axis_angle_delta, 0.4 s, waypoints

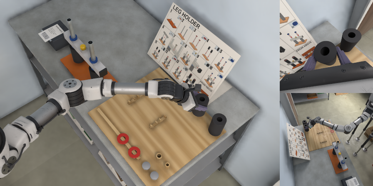R 996 -226 897, 65 -36 -67, -48 -88 0, 58. Camera 324 -583 2039, 37 41 -83, 74 -67 0

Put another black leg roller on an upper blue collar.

position: -4.4 12.5 7.2; rotation: -0.35 0.80 -0.49 0.1; gripper: 4.8
